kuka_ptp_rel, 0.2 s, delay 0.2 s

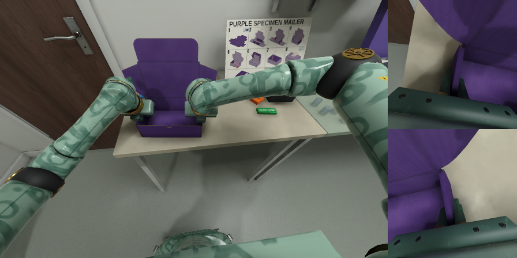R joints 108 23 -107 105 86 -91 123, 580 -81 22, 48 -7 -88, -12 -99 1, 10. L joints 62 26 -45 104 73 -117 80, 614 142 23, 48 -7 -87, -13 -99 0, 9. Torso joints 197. Base. Head -7 52. Camera 205 -9 422, 61 -7 -79, -12 -99 0

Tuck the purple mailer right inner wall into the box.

R: PTP_REL {A1 -0.03, A2 -0.10, A3 -0.02, A4 -0.05, A5 -0.05, A6 -0.03, A7 0.14}
R: GRIP(8.9)
L: GRIP(7.5)
